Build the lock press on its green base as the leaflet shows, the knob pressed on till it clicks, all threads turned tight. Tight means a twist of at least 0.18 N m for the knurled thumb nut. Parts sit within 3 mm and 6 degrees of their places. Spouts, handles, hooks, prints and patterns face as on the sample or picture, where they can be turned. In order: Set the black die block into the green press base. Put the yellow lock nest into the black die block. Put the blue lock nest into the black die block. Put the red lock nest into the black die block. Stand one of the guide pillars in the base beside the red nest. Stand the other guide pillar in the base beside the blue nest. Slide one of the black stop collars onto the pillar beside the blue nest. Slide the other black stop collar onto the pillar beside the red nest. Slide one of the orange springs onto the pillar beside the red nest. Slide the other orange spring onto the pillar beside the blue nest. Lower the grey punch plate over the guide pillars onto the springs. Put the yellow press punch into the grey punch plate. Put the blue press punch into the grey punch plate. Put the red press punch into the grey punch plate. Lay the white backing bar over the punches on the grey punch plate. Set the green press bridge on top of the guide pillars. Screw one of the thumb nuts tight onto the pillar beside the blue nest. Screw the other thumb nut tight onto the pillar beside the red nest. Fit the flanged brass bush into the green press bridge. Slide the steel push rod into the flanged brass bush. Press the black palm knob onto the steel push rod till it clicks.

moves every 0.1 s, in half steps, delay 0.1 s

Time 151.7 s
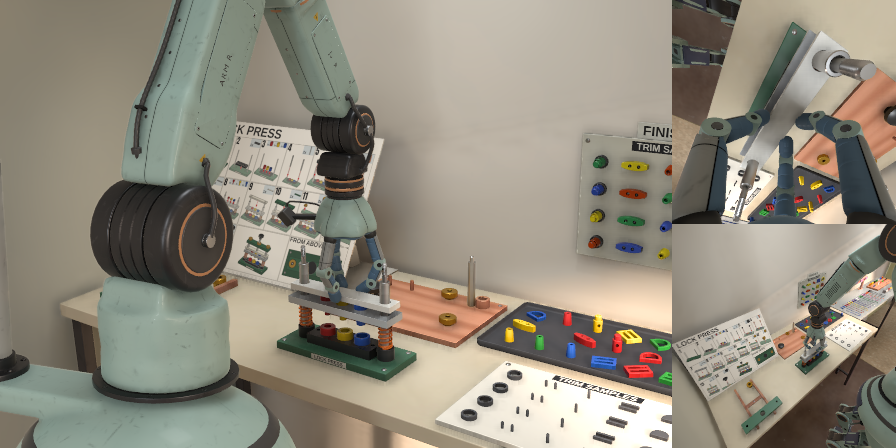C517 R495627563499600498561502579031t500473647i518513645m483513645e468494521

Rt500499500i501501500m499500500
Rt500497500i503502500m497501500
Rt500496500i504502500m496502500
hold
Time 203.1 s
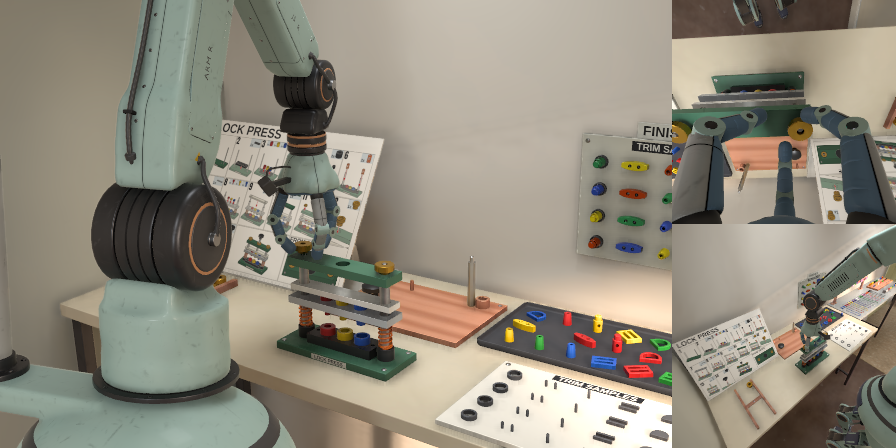C517 R483611570498600500466500594048t500469646i530514647m474517646e458488513

R469502543i491500499
R450502515i493501499
R452498479i498501500
R467500454
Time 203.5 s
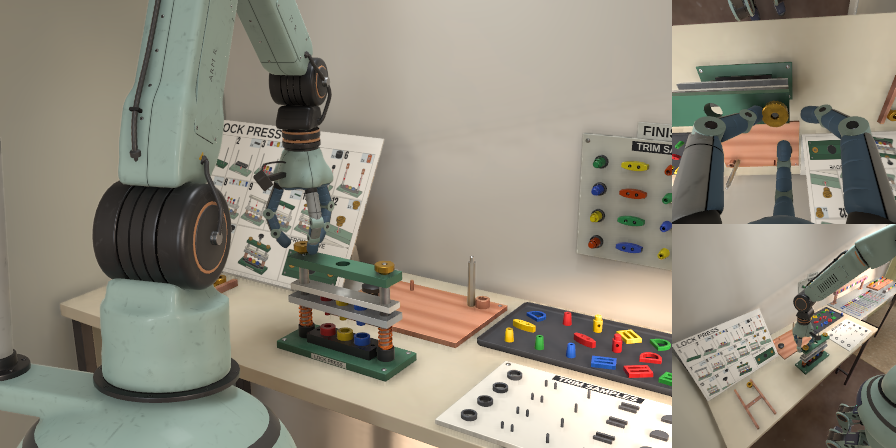C517 R478612578499600499466501594049t500463648i527514647m474515646e458490517

R503500450t500505498
R536500460t500501499
R552502485
R550502517m504493499
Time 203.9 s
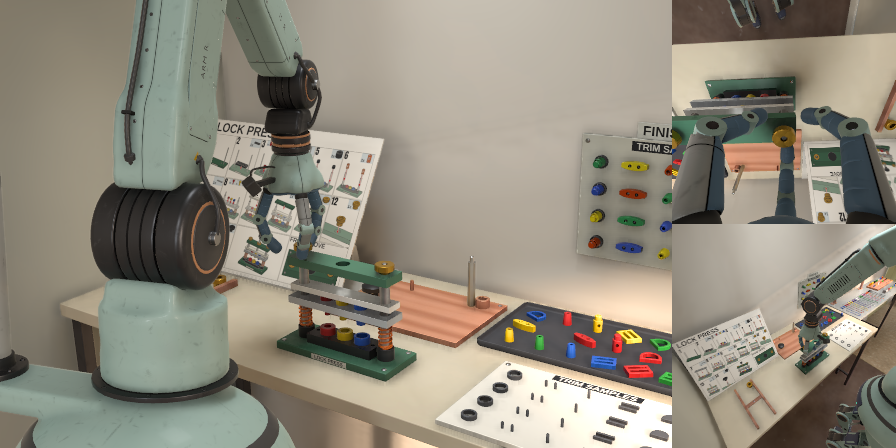C517 R478611569499600500466500594048t500470646i526516647m470521647e456487511

R525500545
R496500558m501499500
R469502543i491500499
R451502511i495500499m499501500
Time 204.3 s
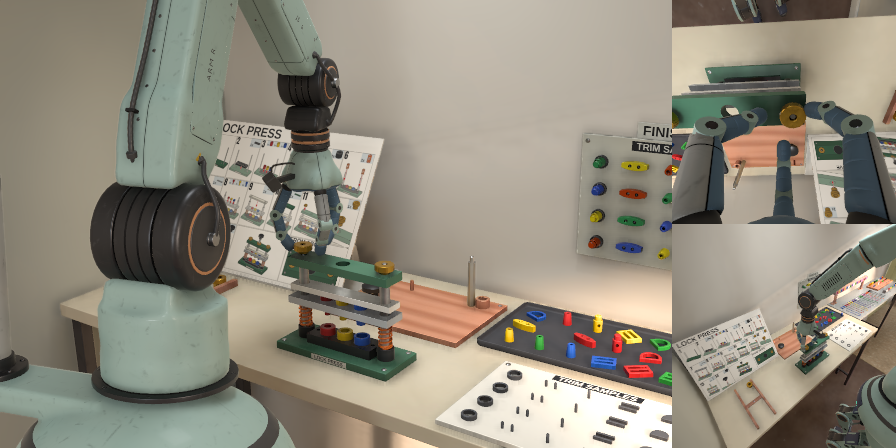C517 R483611576499600500466500594047t500470646i530516647m474515646e459490517

R452498477i498500499
R469500454t500507499
R501500450i501500500
R536500460t500501500
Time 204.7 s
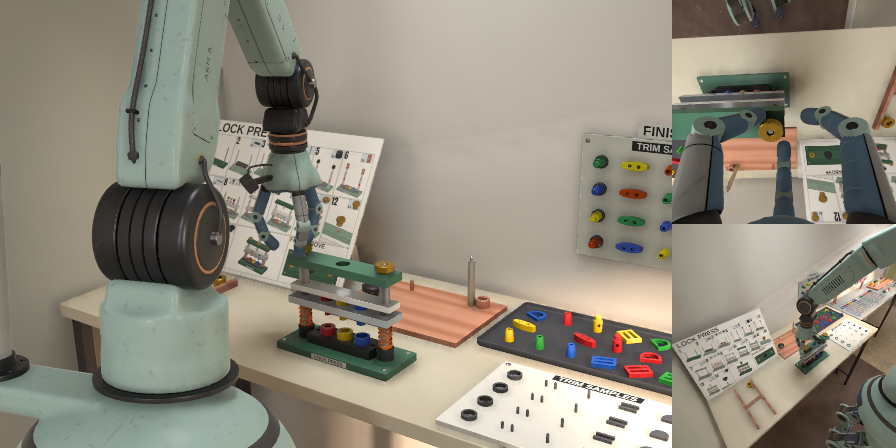C517 R474612573499600500466500594045t500469646i526515646m473515647e456488514

R552502487m502495499
R550500517m504493499
R525500545
R498500556i496501500m501499500
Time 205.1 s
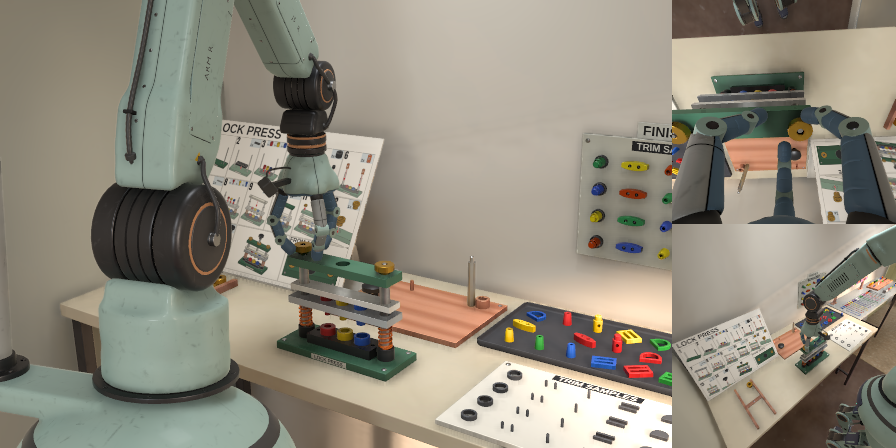C517 R483612570498600500466500594047t500470646i530514647m473516646e458489513

R470500541i491500499
R448502513i494500499
R452500479i498500499
R466500456i500501500
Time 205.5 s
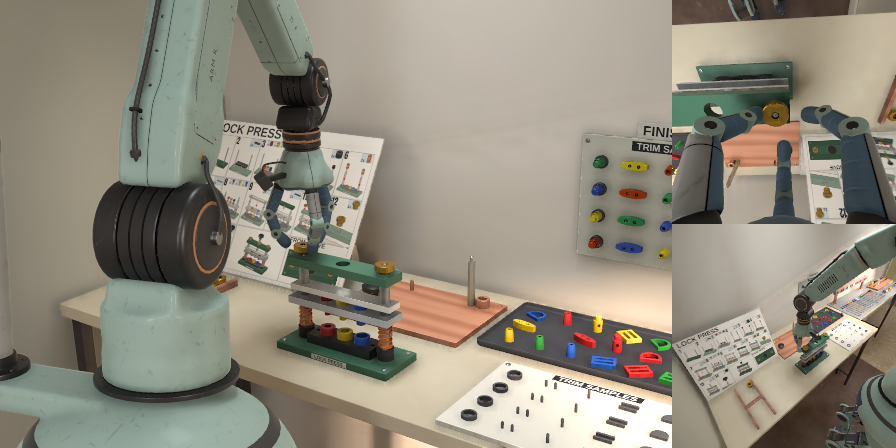C517 R478612578499600499466500594049t500464648i527515647m474515646e458490517

R503500450t500505499
R536500460t500501500
R552502485m501495499
R551502515m504493499
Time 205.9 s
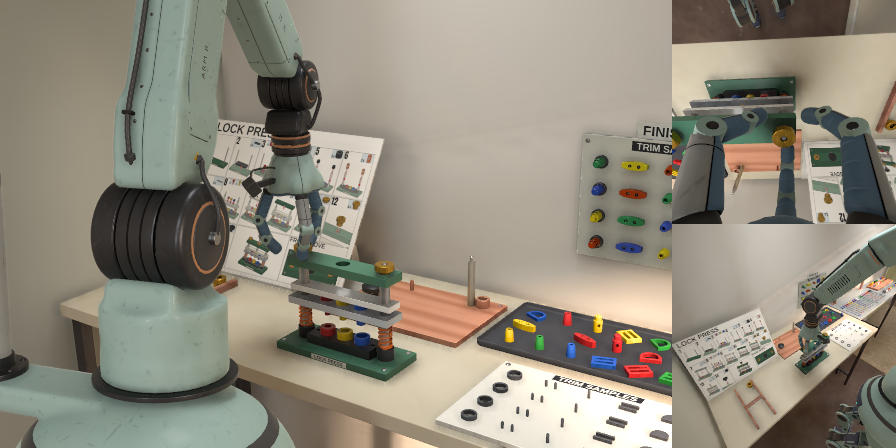C517 R478612569499600500466499594049t500470646i526515646m471522648e456487511

R523500545m501498500
R496500558
R469502543i491500499
R448502515i494500499
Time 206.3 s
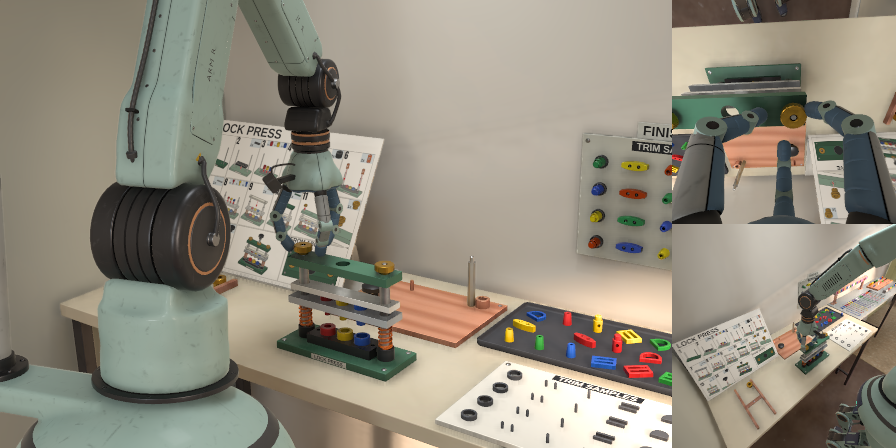C517 R483612576499600500466500594048t500470647i531516647m474515647e459490517

R452498477i498500500
R467500454t500507499
R503500452t500505499
R536500460t500501500
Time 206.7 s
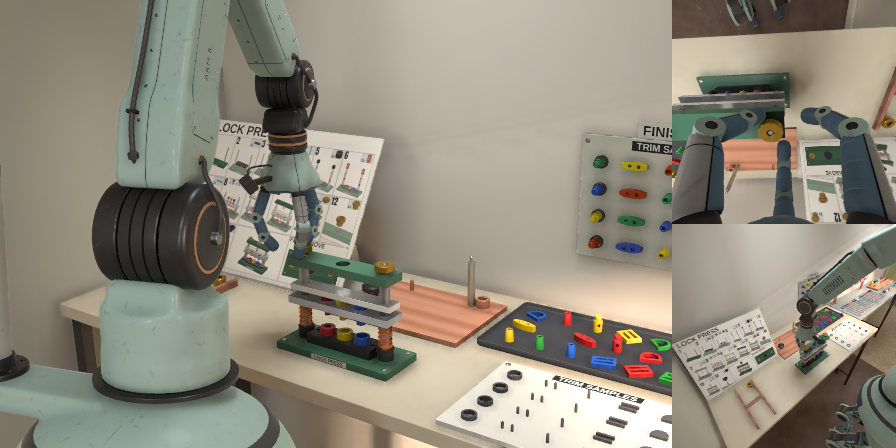C517 R474612573499600500466500594046t500469647i526516647m474515647e456488514

R554502485m501495499
R551502515m504493498
R525500545m502497499
R498500558m500499500
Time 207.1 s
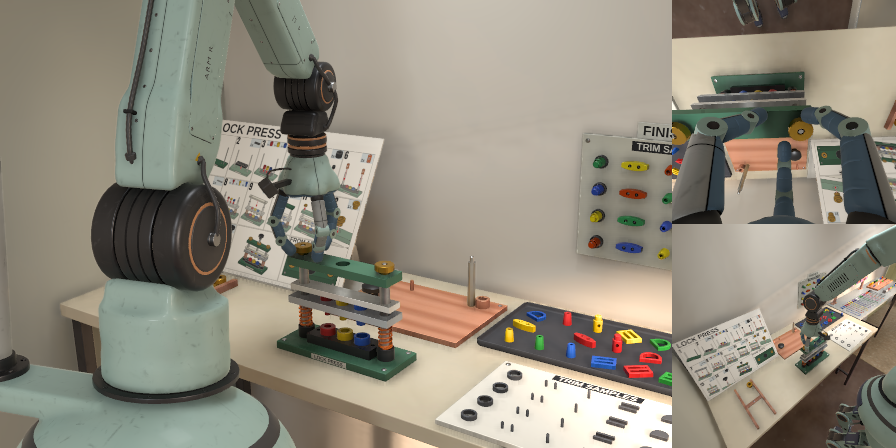C517 R483612570498600500466500594047t500470647i530515647m473516647e458489513

R469500543i491500499
R448502513i494500499
R450500479i498500499
R467500454t500507498
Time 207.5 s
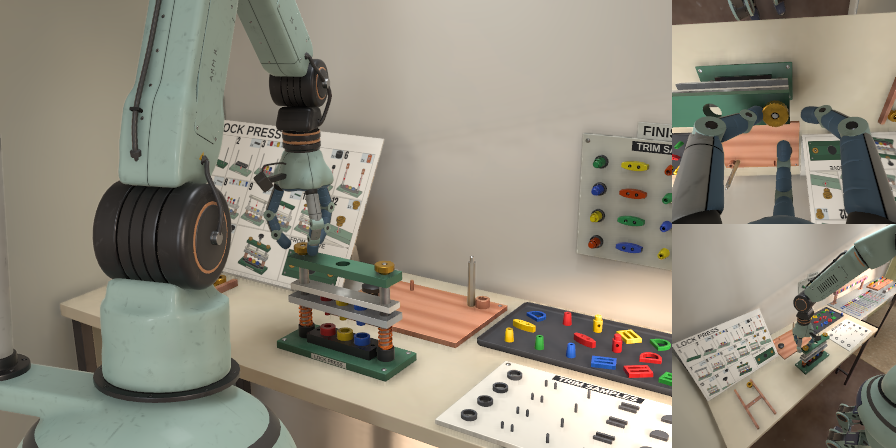C517 R478612578499600499466501594049t500463648i527515647m473515646e458490517

R503500450i501500500
R538500462
R554502485t500500501
R551502515t500499500m504493498
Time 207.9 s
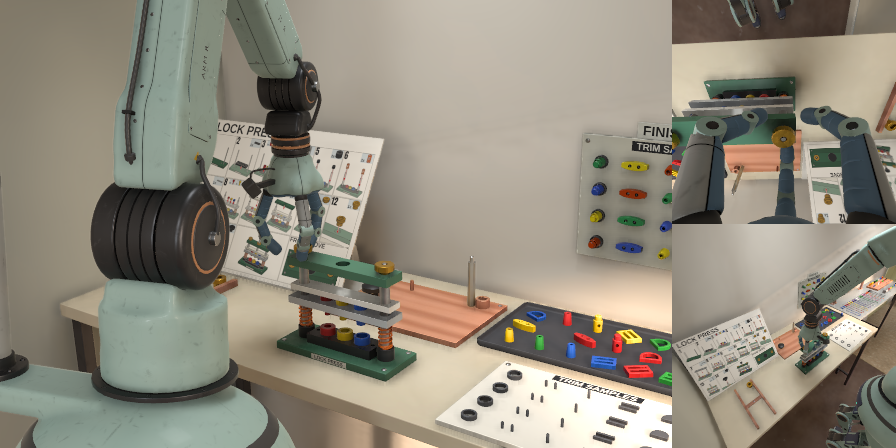C517 R478612569499600500466499594048t500470646i526515646m470521648e456488511

R523500545m502498499
R496500558m501500500
R469500543i491500499
R448500515i494500499
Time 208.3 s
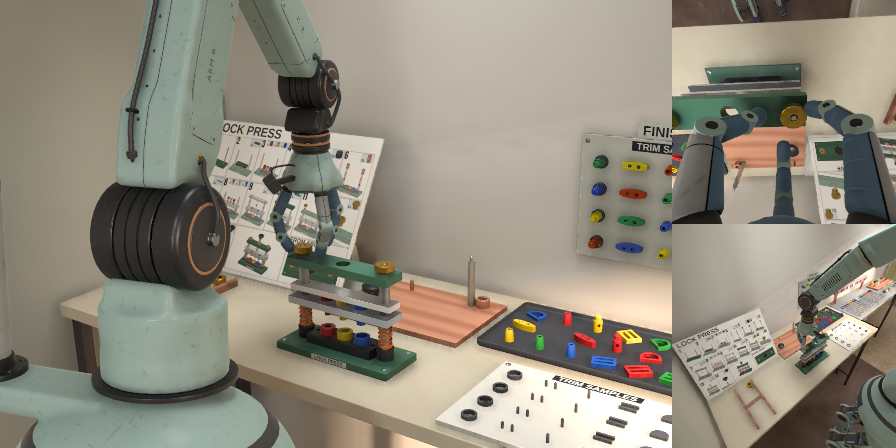C517 R483612576499600500466500594048t500469646i531515647m474515646e459490517

R452498477
R469500454t500507499i499501500
R503502452t500505499
R536502460t500502500
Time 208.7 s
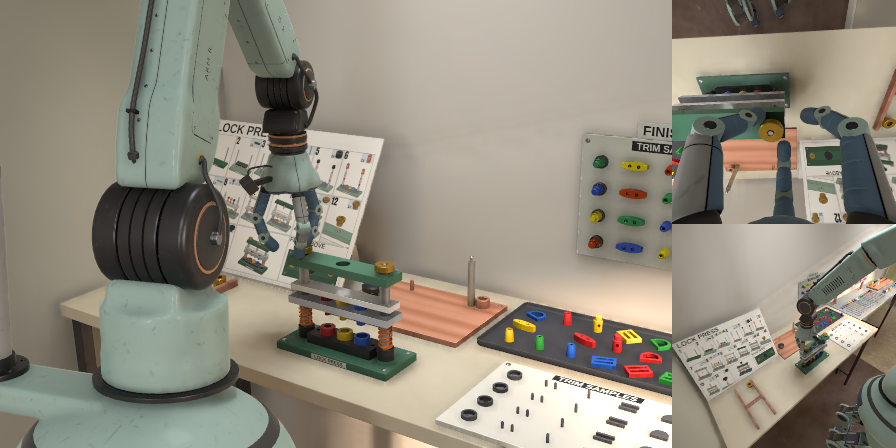C517 R474612573499600500466500594045t500468646i526515646m474515646e456489514

R552502485
R551500515t500499500m503493499
R525500545t500499500
R496500558m500499500
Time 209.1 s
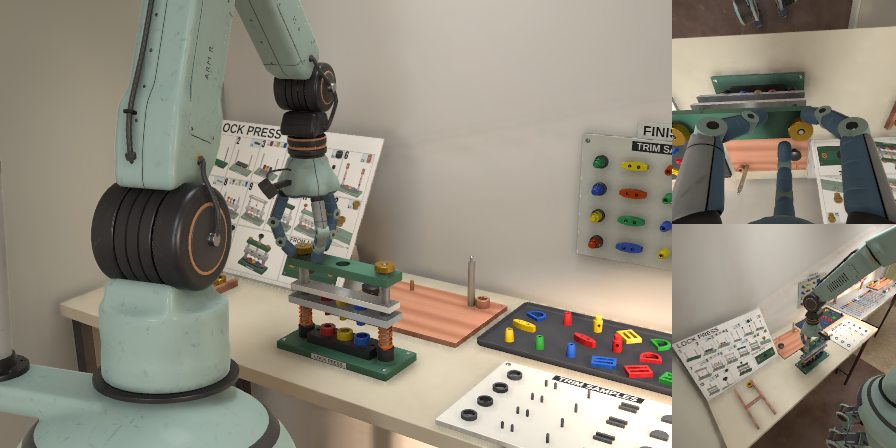C517 R483612570498600500466500594047t500470646i530514647m473516647e459489513

R469500543i491500499
R454502515i494500499
R476500483i498500500
R501500468t500506499
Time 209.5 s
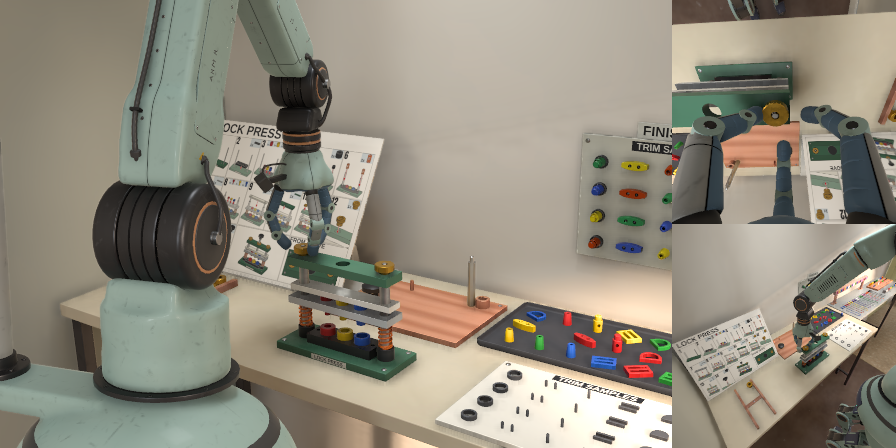C517 R479612578499600499466501594049t500464647i527514647m473515647e458490518

R511500475t500506499
Rt500502500
hold
R500500500t500499500
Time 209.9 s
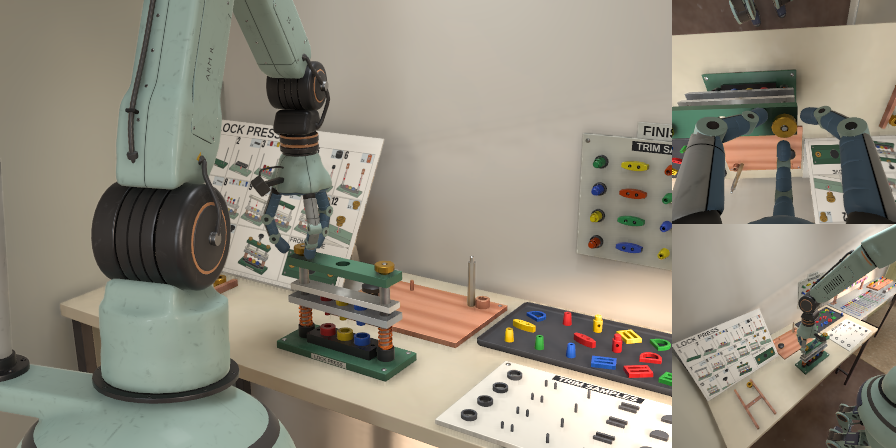C517 R479612573499600500466500594044t500470646i526515647m473515647e458489515

R502500502
R514500516
R521500528
R494500523
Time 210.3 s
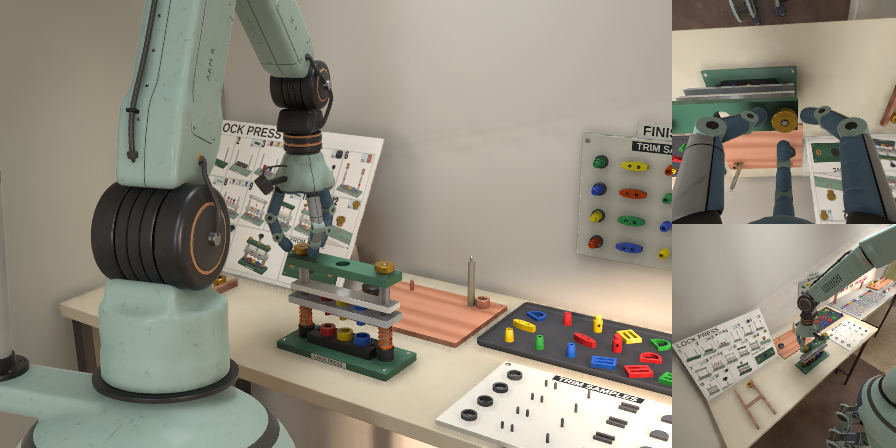C517 R481612576499600500466500594045t500469646i526515647m473515647e458490516

R463500508
R458500480i501500500
R472500459t500506499
R503500456t500505499
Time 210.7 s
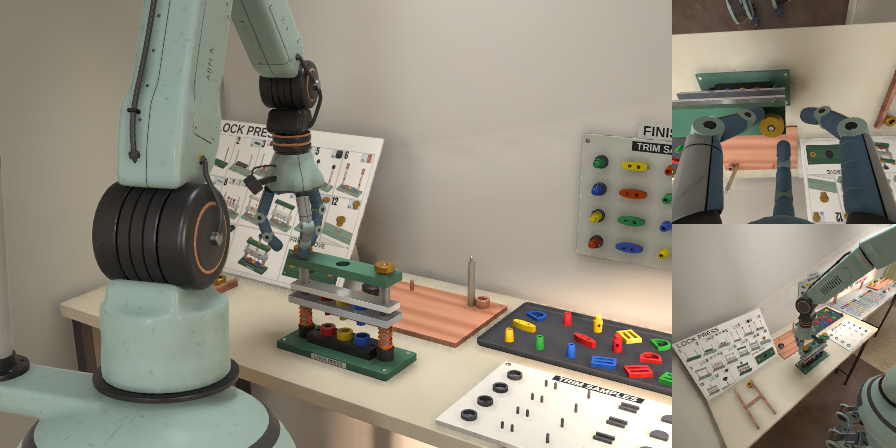C517 R475612575499600500466500594046t500468647i526515647m473515647e457490516

R532500463t500501500
R546502487
R545502515m503495499
R524500541m502499500
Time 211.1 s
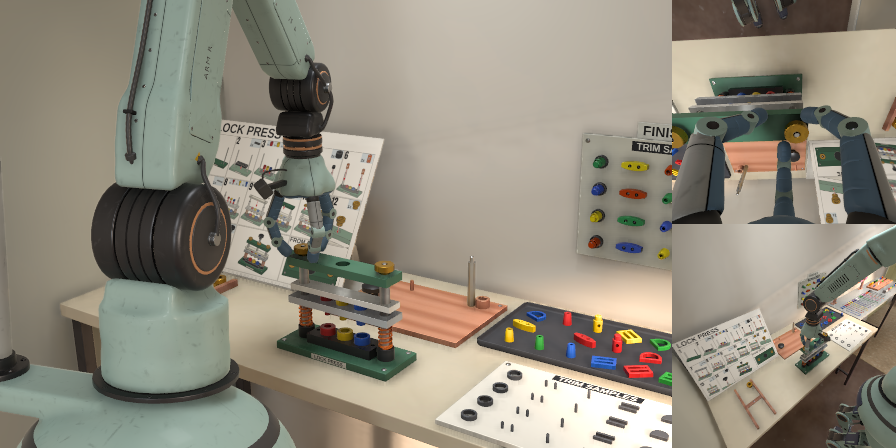C517 R482612570499600500466500594046t500470646i527515647m473516647e457488512

R497500552i497501499m501500500
R472500539i492500499
R455502511i495501499
R456500479
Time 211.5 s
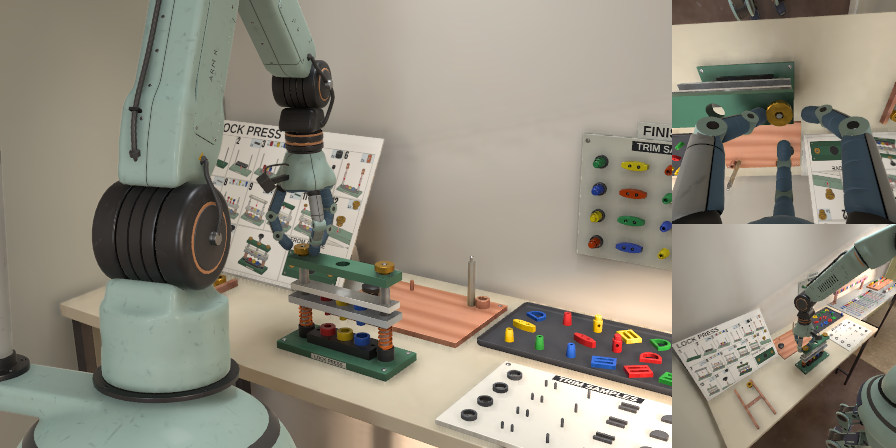C517 R481613578499600499466500594045t500470647i528515647m474515647e459491518

R470500459t500505499i500501500
R501500456t500504499
R532500463t500501500
R548500487
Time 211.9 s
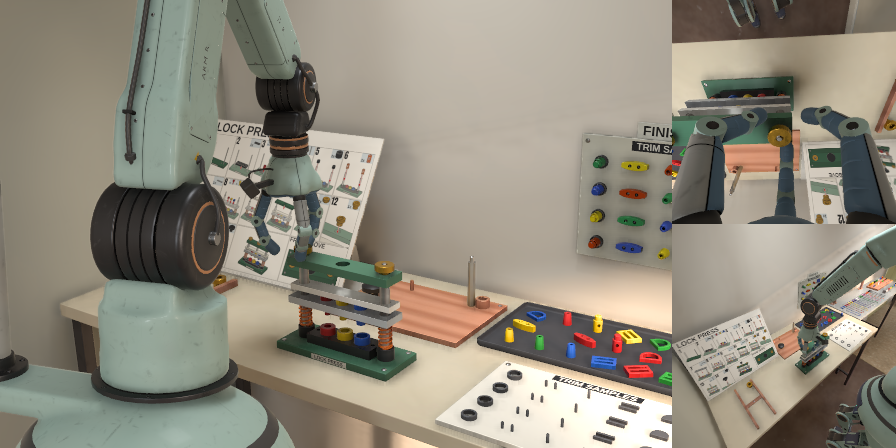C517 R476612570499600500466500594048t500470647i526516646m473521647e456488513

R545500511m503494499
R510500523m501497499
R477500524i497500500m500499500
R476502514i494501499
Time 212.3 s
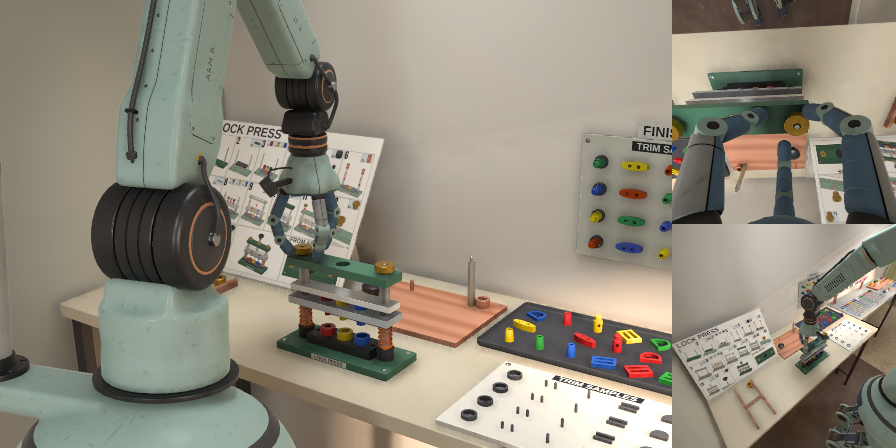C517 R481612572499600500466500594046t500470647i529515647m474515647e458489514

Ri498500500
R498500500
hold
Rt500506500i495497500m506497500
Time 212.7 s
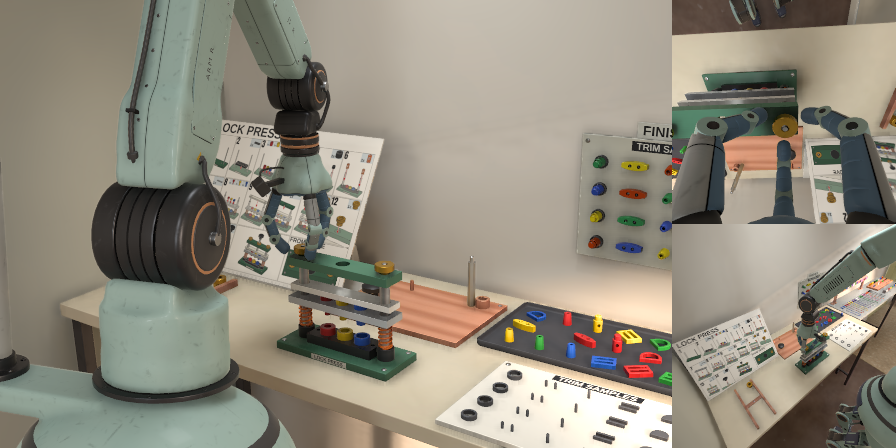C517 R479613573499600500466500594045t500470647i526515647m473515647e458489515

Rt500504499i496497499m504498499
Rt500514495i482490492m518490492
Rt500505500i496497500m505497500
Ri502501502
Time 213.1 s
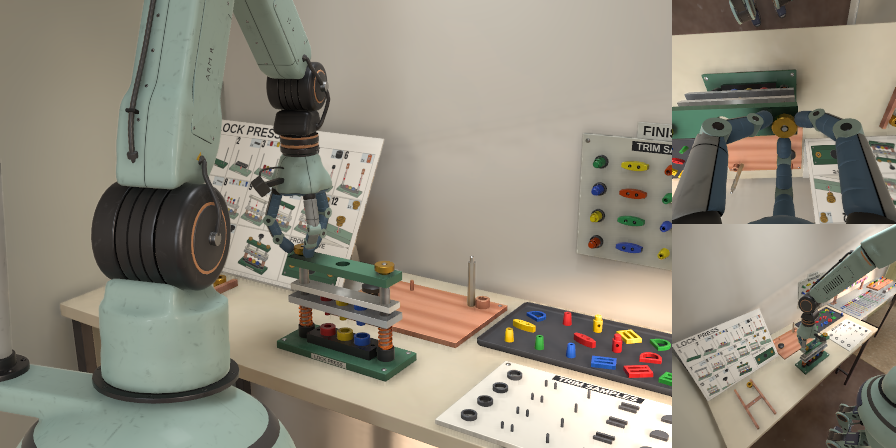C517 R479613573499600500466500594026t500479644i518511644m483510644e458489515

Rt500504499i492495497m507496498
Rt500517491i476486485m523487485
R500502500t500520488i473484482m526485481
Rt500518490i475486484m524487483
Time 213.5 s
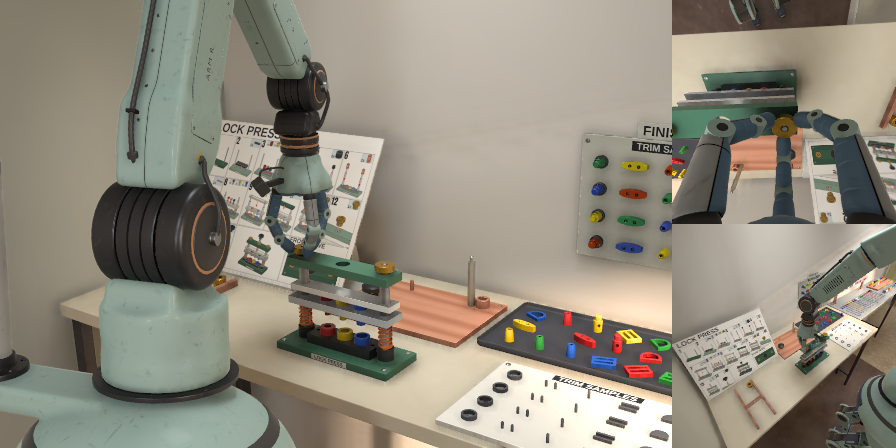C517 R479613573499600500466500594023t500481645i517510645m484509645e458489515

Ri476485484
Rm523488485
R500500500
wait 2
R500500500500502500500
R500500500500516500500i477485485m524489485
R500500500500530500500
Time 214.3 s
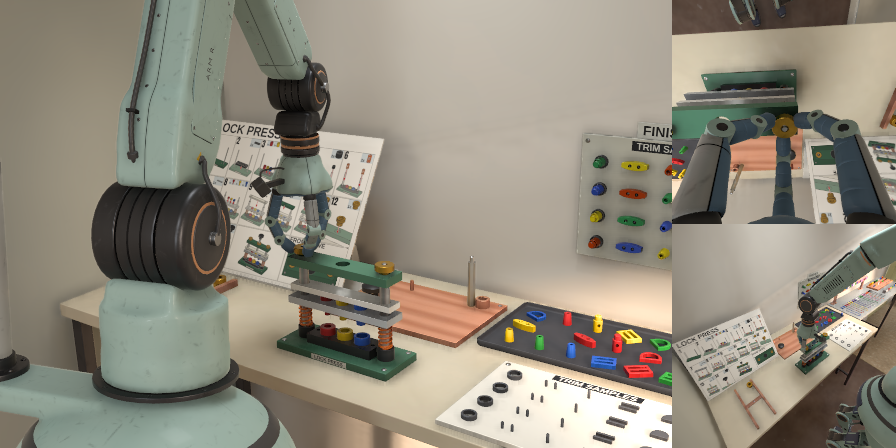C517 R479613573499600500467500594022t500481644i517511645m484508644e458489515

R500500500500540500500
R500500500500544498500i475487485m523486484
R498500500500546498500t500519489i472487483m524484482
R498500500500546500500t500521488i469488480m524482480
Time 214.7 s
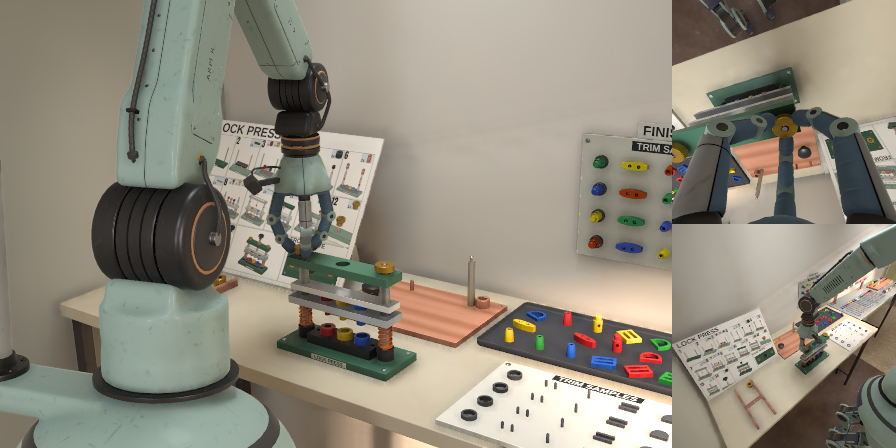C517 R479613573499600500493500600022t500481644i520507645m487511644e458489515

R498500500500542500500t500524485i466487476m527479476
R498500500500540500500t500525484i463486474m528478474
R498500502500538500500i463487474m528477474
R498500502500534500500
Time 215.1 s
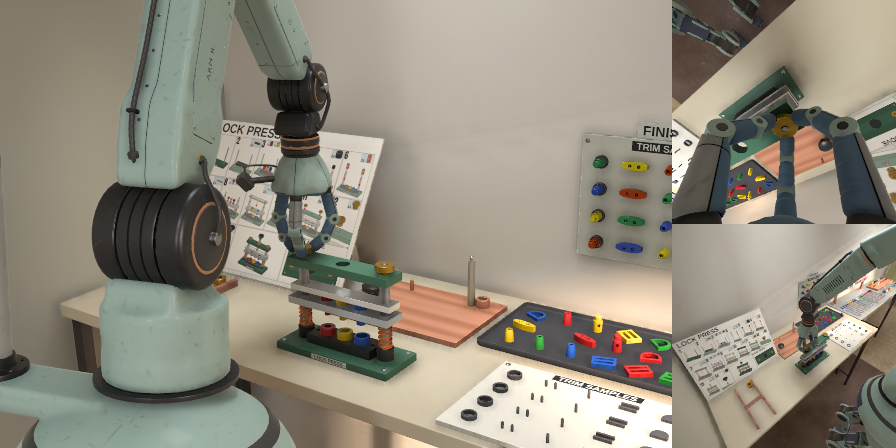C517 R479613573499600500525501597021t500482644i520507645m488512643e458489515

R498500502500522500500i463488474m527476474
hold
hold
R498498502500516500500i462489475m527475474
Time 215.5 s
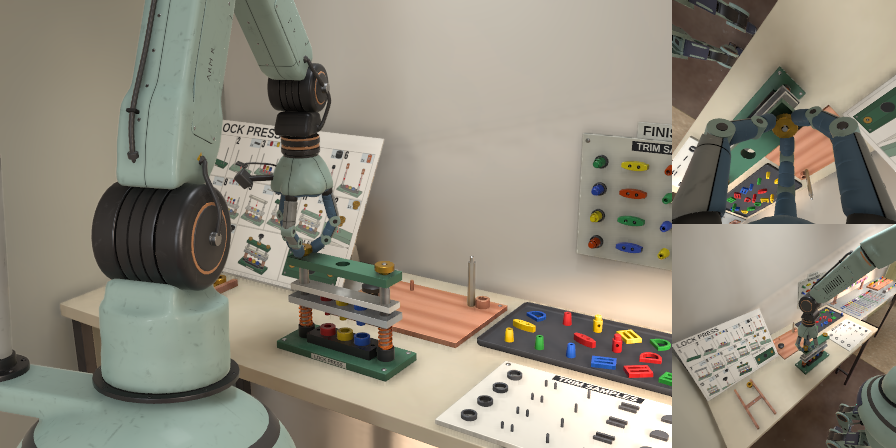C517 R479613573499600500541501591021t500482644i520507644m487512643e458489515

R498498502500532500500
R498500502500538498500
R500500502500538498500i462490474m526474473
R500498502500538500500
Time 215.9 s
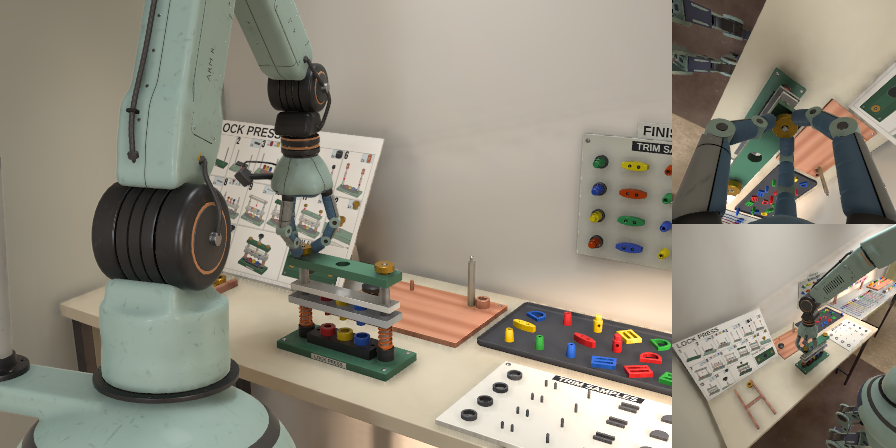C517 R479613573499600500557501582021t500482644i519507644m487512643e458489515

R500498504500536500500i461491474m526473473
R500500504500522500500
Rt501525484i460493474m525472473
hold
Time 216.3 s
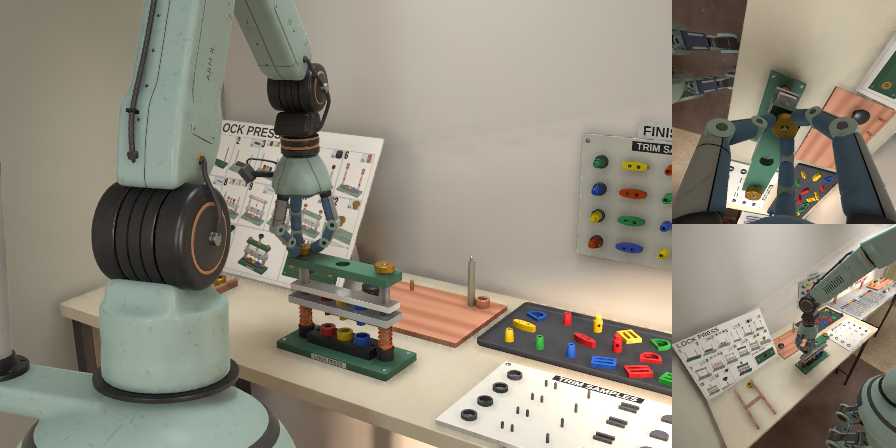C517 R479613573499600500573501568021t500482644i520506644m488512643e458489515

hold
Rt500514493i477495489m516485488
R500498504t500499500i500499500m501500500
Rt500498500i502501500m498501500
Rt500497500i502502500m497501500
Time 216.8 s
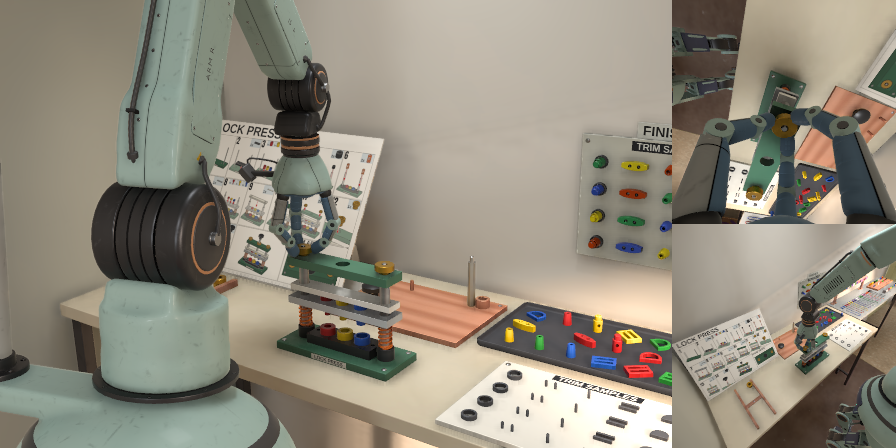C517 R479613573499600500574501567024t500479644i521506645m487513644e458489515

hold
R500500500
R500492500
R500476500
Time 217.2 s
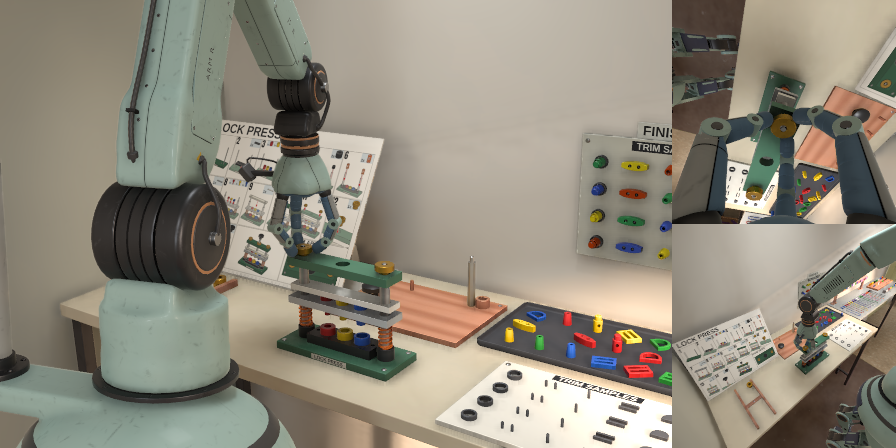C517 R479613573499600500574501567029t500477644i522508645m484514644e458489515

R500474500
R500486498t500499501i501503501m496500501
Rt500497502i502504502m494500502
Rt500496502i502505501m493501502
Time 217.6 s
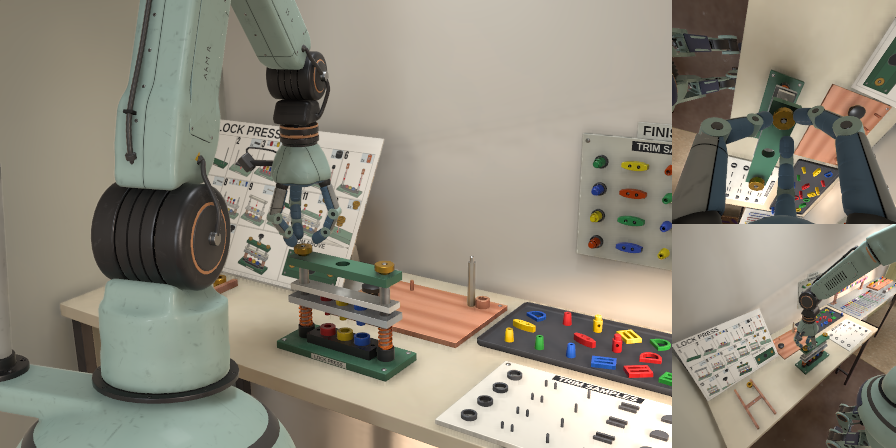C517 R479609573499600500574501567030t500477645i522509645m483513644e457488512

Ri501504501
R495492506500496500500i500502500m498500501
R488478515500490498500
R474484536498472498500
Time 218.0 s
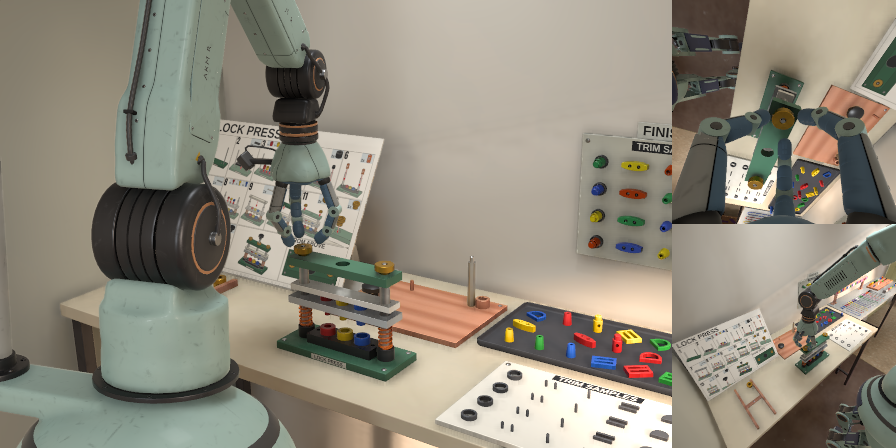C517 R479608574499600500573501569038t500473646i524513646m477514646e457488512

R457510562496452498500
R445532581496440498500m499500500
R441540586496434498500
R441538582498432498500
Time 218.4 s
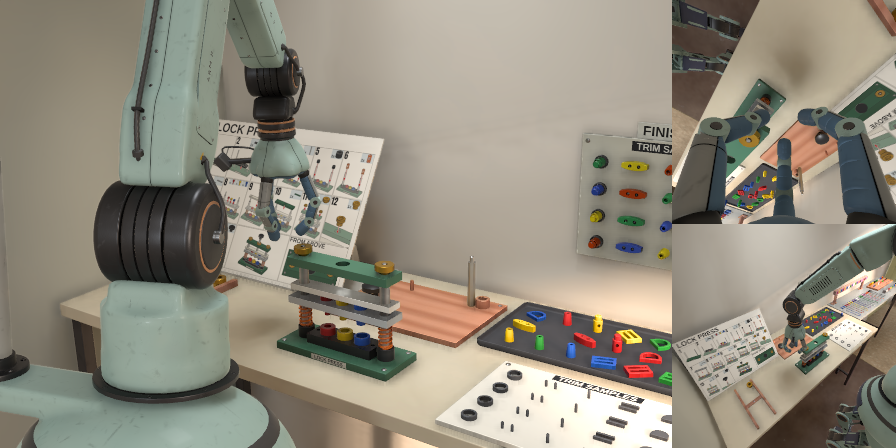C517 R469610588502600497543502590038t500473646i523513646m477514646e455492521

R441538582498432500500
R441536582496434500500
R441538584496434500500
R441538584496434500500
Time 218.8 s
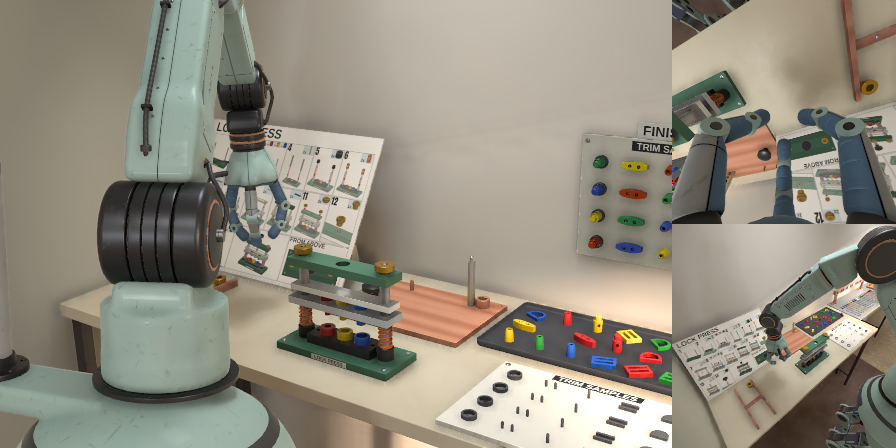C517 R456618606504600495493505600038t500473646i523513646m476514646e452501537

R443536581494436499500
R441538584494434499500
R441538584494436501500
R446544575494440501500
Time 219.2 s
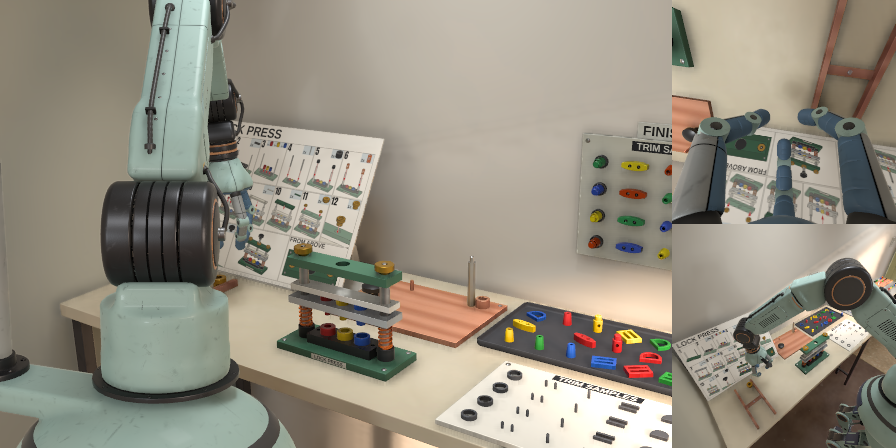C517 R444627624507599493446510584038t500473646i523513646m476514646e445516553

R453558565496446502500
R467564549498462502500
R483562526498480500500
R497542508
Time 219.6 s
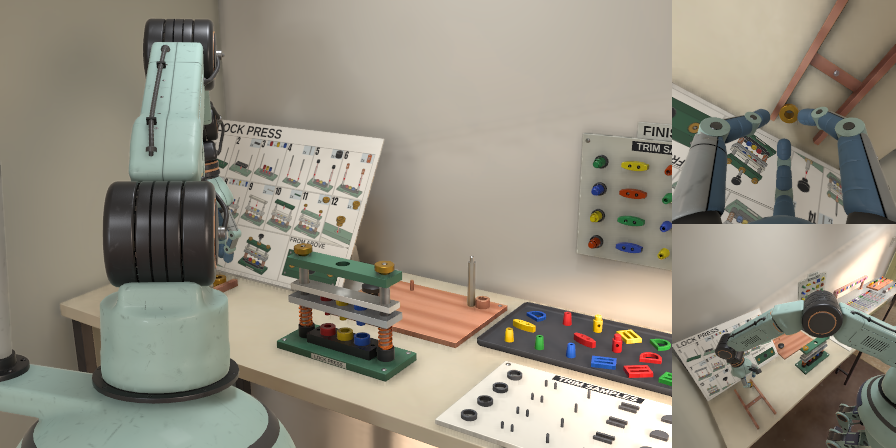C517 R435639637509599492421512560038t500473646i523513646m476514646e439535564

R500518500
hold
hold
hold
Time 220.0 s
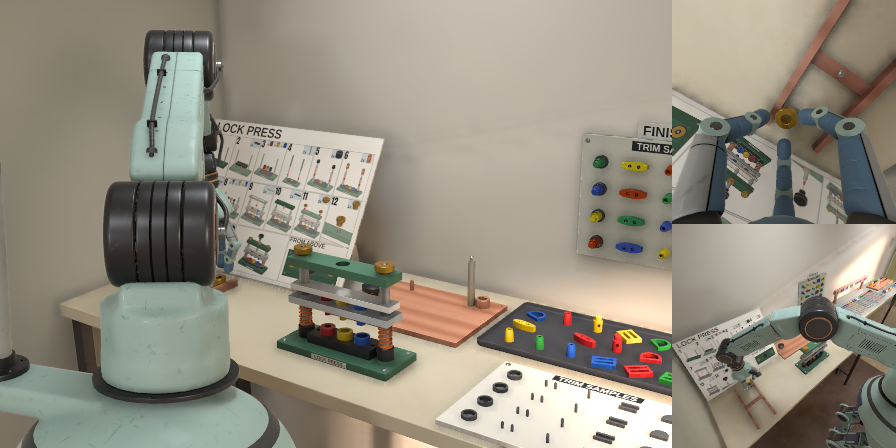C517 R435643637509599492420512559038t500473646i523513646m476514646e438539566

R502522500502500502500
R502540500502498502500
R500530500
R500510500
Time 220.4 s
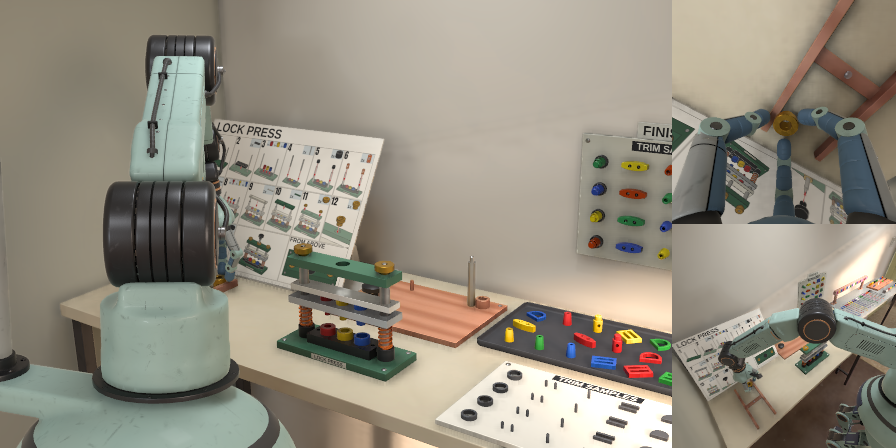C517 R435648637508599493420511559038t500473646i523513646m476514646e438541567

hold
hold
Rt500504500i496498500m504498500
hold
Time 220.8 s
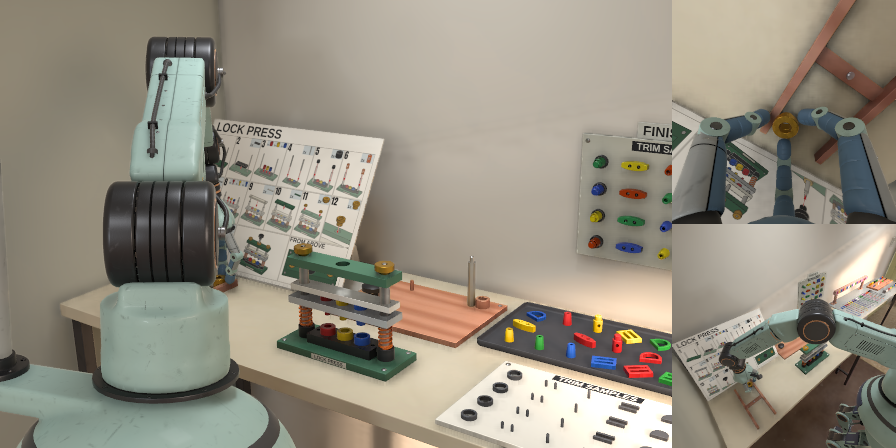C517 R435649637508599493420511559038t500473646i523513646m476514646e438542567

Rt500504500m504498500
Rt500504500i496498500m504497500
Rt500504500i496498500m504497500
Rt500499500i500501500m500499500
Rt500504498i494497497m506496497
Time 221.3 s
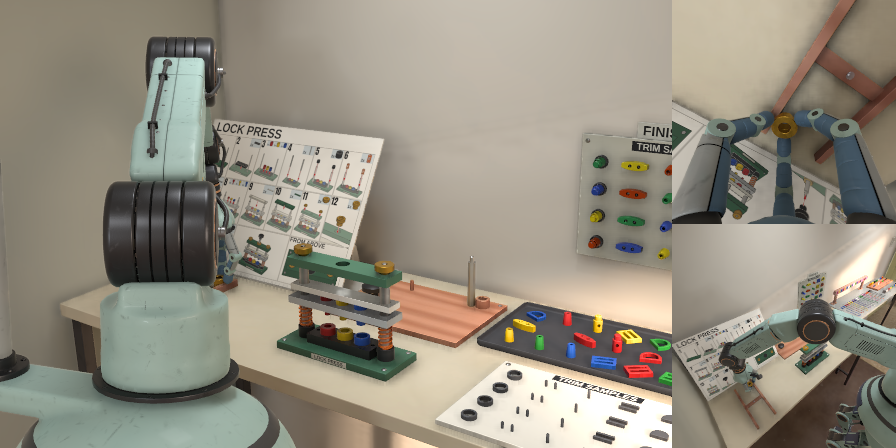C517 R435649637508599493420511559028t500478647i519511647m480511647e438542567

Rt500509496i488493494m513493494
Rt500513494i484491492m517491491
hold
hold
